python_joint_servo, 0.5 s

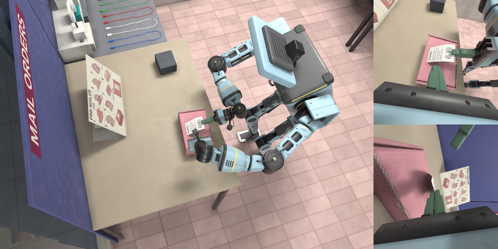R joints 98 3 -91 102 -1 -106 3, 554 48 139, 93 -11 -34, 34 -4 94, 0. L joints 118 33 -86 63 -50 75 -71, 631 137 191, -7 -70 -71, -99 11 0, 0. Torso joints 378. Base. Camera 901 709 1682, -15 -40 -91, -95 30 3
right.servo_j([1.714, 0.046, -1.592, 1.779, -0.016, -1.842, 0.057])
right.gripper.move(0.000)
left.servo_j([2.063, 0.580, -1.503, 1.099, -0.878, 1.317, -1.242])
left.gripper.move(0.000)
torso.move(0.378)
base.move(0.000, 0.000, 0.000)

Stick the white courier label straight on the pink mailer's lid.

right.servo_j([1.655, 0.037, -1.658, 1.752, -0.070, -1.829, 0.116])
left.servo_j([1.971, 0.462, -1.524, 1.098, -0.932, 1.171, -1.213])
torso.move(0.379)
